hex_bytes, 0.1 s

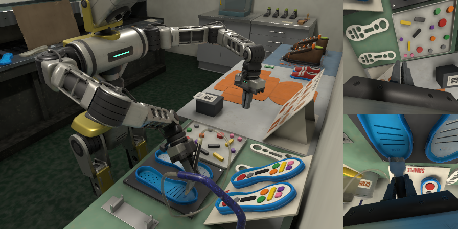R 75 616 639, 43 72 -54, 52 29 80, 21. L 293 496 912, 0 100 -1, -54 1 84, 5. Base. Camera 1512, 0 51 86, 100 1 0

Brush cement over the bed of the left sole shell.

82A81B84D800800800FFF800800800800800800EE5800800800
